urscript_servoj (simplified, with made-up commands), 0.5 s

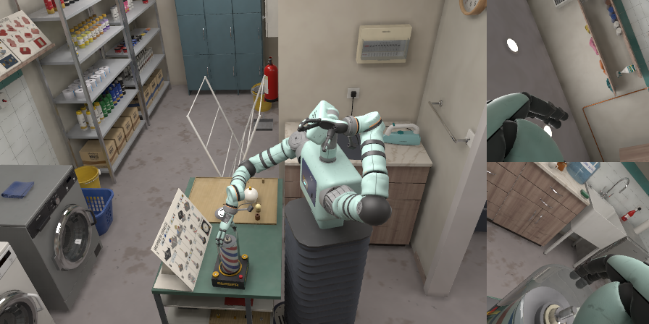R joints 54 26 -52 104 69 -88 56, 438 35 1118, 0 1 -100, 71 70 1, 81, tips 12 -14 101, 18 93 102, 4 92 104. L joints 159 92 -54 125 138 -133 52, 156 258 1711, 81 54 -21, -58 69 -44, 81, tips 13 10 103, 18 -89 104, 3 -90 105. Torso joints 443. Base. Camera 511 1226 2340, -11 -81 -57, -98 18 -6
right: servoj([0.9426, 0.4467, -0.9111, 1.8117, 1.2115, -1.5386, 0.9754])
right: rq_move(0)
right: set_thumb([0.012, -0.014, 0.101])
right: set_index([0.018, 0.093, 0.102])
right: set_middle([0.004, 0.092, 0.104])
left: servoj([2.7806, 1.6120, -0.9367, 2.1833, 2.4096, -2.3181, 0.9125])
left: rq_move(0)
left: set_thumb([0.013, 0.010, 0.103])
left: set_index([0.018, -0.089, 0.104])
left: set_middle([0.003, -0.090, 0.105])
set_torso([0.443])
set_base([0.000, 0.000, 0.0000])

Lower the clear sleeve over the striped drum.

right: servoj([0.9342, 0.4385, -0.9173, 1.7971, 1.1935, -1.5226, 0.9631])
right: rq_move(3)
right: set_thumb([0.012, 0.001, 0.104])
right: set_index([0.016, 0.075, 0.106])
right: set_middle([0.005, 0.078, 0.106])
